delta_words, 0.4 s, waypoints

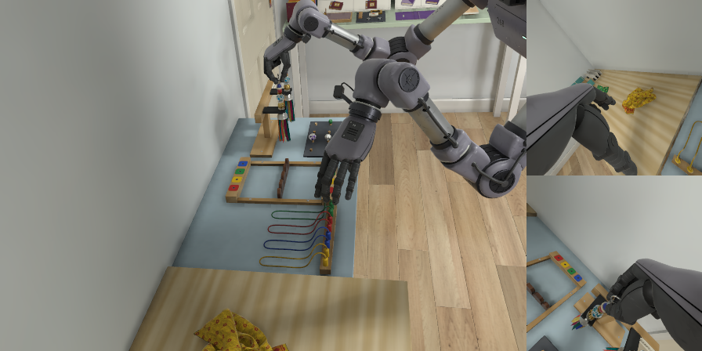R -24 659 1463, 0 100 -1, -100 0 -4, 4, tips 15 37 124, 21 57 126, 5 56 125, -12 43 56, -28 40 50. L 87 605 809, -9 100 -1, 61 6 79, 96, tips 15 12 123, 26 -105 124, 5 -106 125, -16 -106 122, -40 -102 103. Base. Camera 934, -7 58 81, 99 11 0

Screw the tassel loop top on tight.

R left 2 down 1 near 1 cw 50 close 4t502515495i499491497m500494497r500500500l500500500 L right 0 tipaway 0 B500500500
